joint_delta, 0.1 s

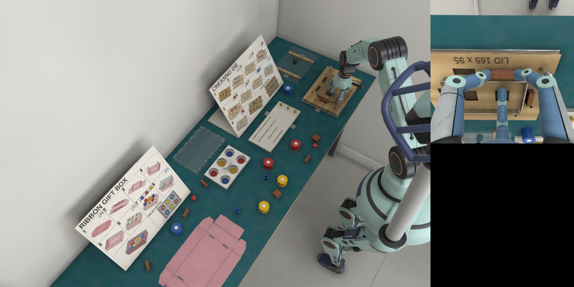R joints 44 48 90 8 37 -110, 380 -393 32, 0 0 -100, 49 87 0, 37, tips 0 -30 146, 25 15 146, -17 10 143. Torso joints 292. Base. Camera 91 842 1443, 38 -39 -84, -80 -59 -8

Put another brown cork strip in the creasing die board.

R500505498501497500484t500507498i493491497m500500500 B500500500
